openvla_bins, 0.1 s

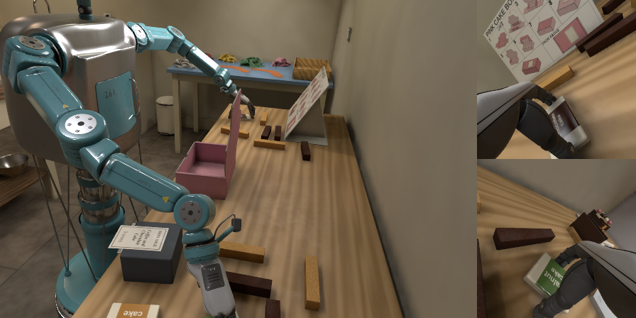R -38 315 605, -5 89 46, 36 44 -82, 86, tips 15 -4 125, 21 97 125, 4 97 125. L 14 -217 1646, -5 89 46, -99 2 -16, 96, tips 15 12 123, 21 -106 124, 4 -107 125. Base. Camera 576, 5 -89 -46

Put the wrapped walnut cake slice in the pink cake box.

128 128 128 128 128 128 219 128 130 128 128 125 128 128 125 128 128 128 128 128 128 128 255 128 121 128 128 132 129 128 131 128 128 128 128
